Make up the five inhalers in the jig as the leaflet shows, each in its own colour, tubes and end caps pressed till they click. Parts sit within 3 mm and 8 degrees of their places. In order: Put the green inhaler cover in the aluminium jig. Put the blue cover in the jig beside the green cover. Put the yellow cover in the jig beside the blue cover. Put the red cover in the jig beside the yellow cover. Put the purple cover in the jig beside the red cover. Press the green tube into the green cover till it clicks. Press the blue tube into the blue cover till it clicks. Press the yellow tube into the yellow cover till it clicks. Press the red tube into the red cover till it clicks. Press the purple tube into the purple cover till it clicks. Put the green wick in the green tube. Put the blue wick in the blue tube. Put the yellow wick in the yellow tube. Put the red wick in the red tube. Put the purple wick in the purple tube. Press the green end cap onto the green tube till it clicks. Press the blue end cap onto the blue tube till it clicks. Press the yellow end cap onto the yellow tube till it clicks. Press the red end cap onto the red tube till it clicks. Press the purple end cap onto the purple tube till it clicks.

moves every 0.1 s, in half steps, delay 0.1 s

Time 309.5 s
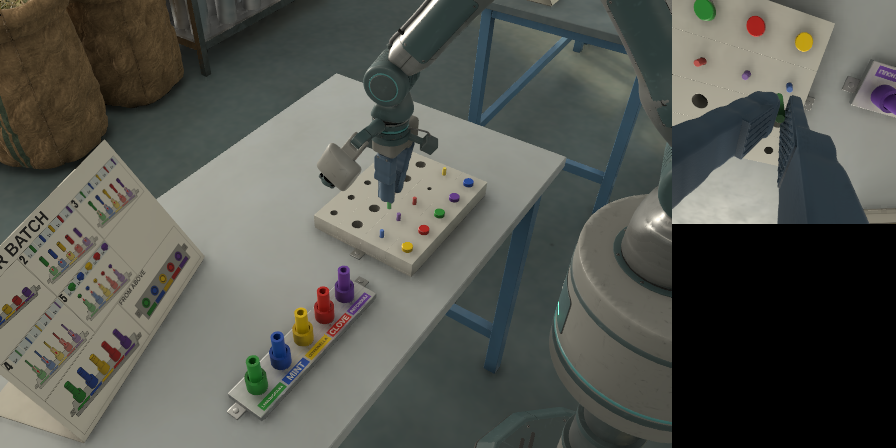C543 R516698474500600500441500420006e575561451

R435500403
R435498403
R434498404496500502500
R434500404
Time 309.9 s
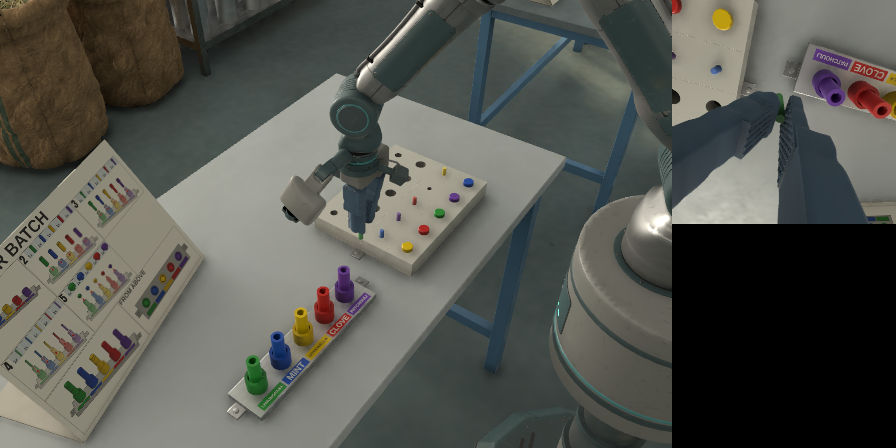C543 R502698454500600500441500420006e568564441

R435500406
R436498404
R436498404497500503500
R438498406
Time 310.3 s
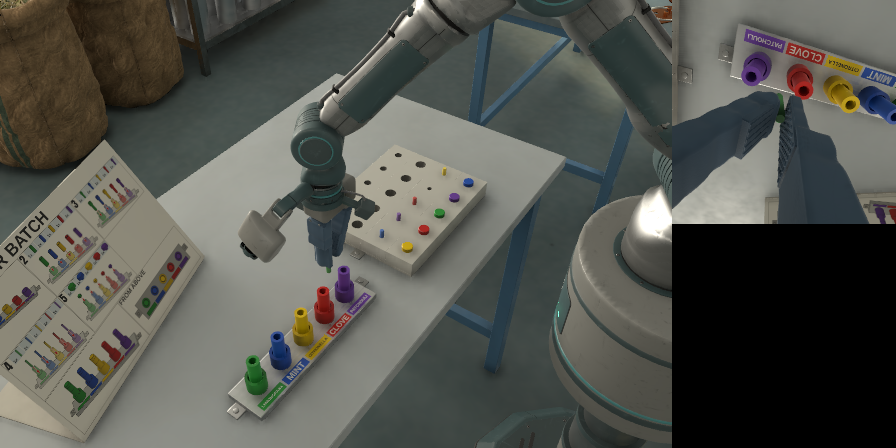C543 R486698431500600499440499420006e559570429

R436498407
R436498407
R436498407
R438500408
